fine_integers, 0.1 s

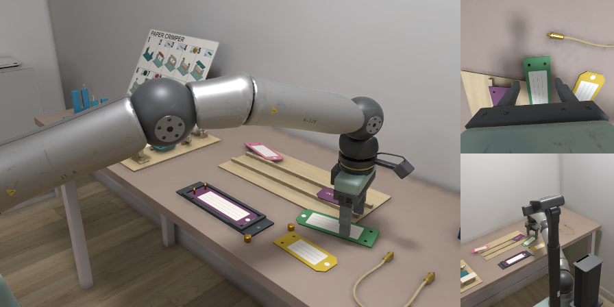R 713 -293 837, 9 0 -100, -97 -23 -8, 73. Base. Camera 41 -652 1315, 62 67 -42, 73 -68 0
71321,-29315,83701,-24245,19132,-1054,7300,0,0,0

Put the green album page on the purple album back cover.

71248,-29247,82501,-24245,19132,-1054,7300,-23,3,0
